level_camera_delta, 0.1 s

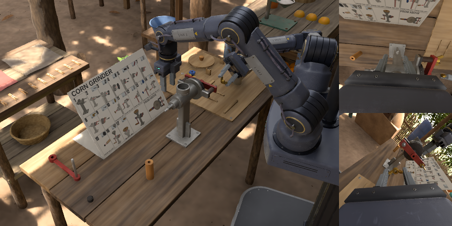R 232 878 1277, -59 28 -76, -64 -73 24, 41. L -11 811 1144, 0 100 0, 62 0 79, 43. Base. Camera 1856, 0 64 77, 100 1 0

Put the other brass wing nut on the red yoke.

R489473462473502504490 L500500500 B500500500
